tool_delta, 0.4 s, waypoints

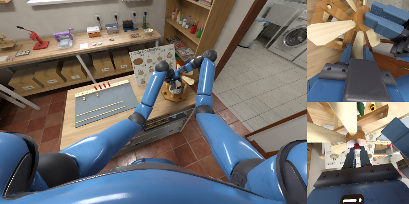R 193 481 627, -53 73 43, -62 1 -78, 18. L 173 511 543, 56 76 33, 82 -54 -17, 39. Base. Camera 1498, 0 82 58, 100 0 0

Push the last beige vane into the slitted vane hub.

R501501500499501501518 L501500500500500499515 B500500500
